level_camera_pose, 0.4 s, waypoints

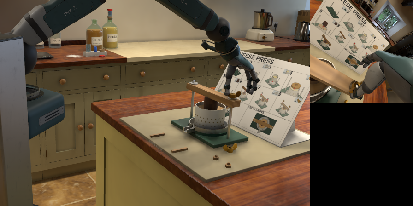R 299 331 1230, 0 100 0, 92 0 38, 81, tips 6 -4 123, 21 91 125, 4 92 126. Base. Camera 530, 1 30 95, 100 -4 0
R575583557500600500592500538081t500500500i500500500m500500500 B500500500

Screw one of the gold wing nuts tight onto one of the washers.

R575583558500600500593500538065t516506502i500500501
